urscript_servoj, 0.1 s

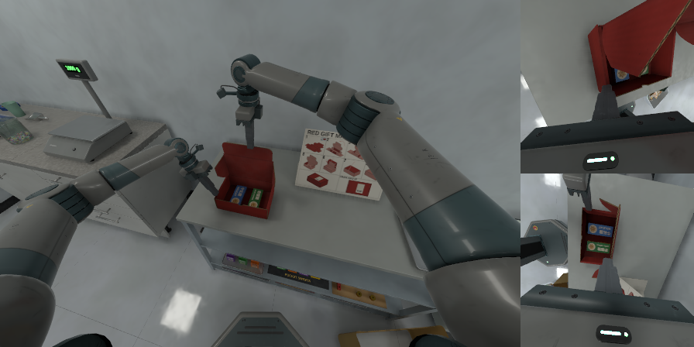R joints 92 4 -82 66 88 -98 -14, 691 40 314, 1 0 -100, 97 -24 1, 0. L joints 62 41 -70 83 93 -77 22, 634 208 90, -10 -42 -90, -22 -88 43, 0. Torso joints 788. Base. Head 0 45. Camera 135 2 716, 70 0 -71, 0 -100 0
servoj([1.6091, 0.0745, -1.4261, 1.1552, 1.5329, -1.7164, -0.2452]) # right
rq_move(255) # right
servoj([1.0774, 0.7234, -1.2280, 1.4506, 1.6195, -1.3499, 0.3755]) # left
rq_move(255) # left
set_torso([0.788])
set_base([0.000, 0.000, 0.0000])
set_head([0.0016, 0.7862])

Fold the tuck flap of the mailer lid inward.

servoj([1.5803, 0.0939, -1.4273, 1.2577, 1.5306, -1.7113, -0.1683]) # right
rq_move(254) # right
servoj([1.0737, 0.7189, -1.2328, 1.4452, 1.6115, -1.3456, 0.3741]) # left
set_torso([0.787])
set_base([0.000, 0.000, -0.0003])
set_head([0.0040, 0.7861])
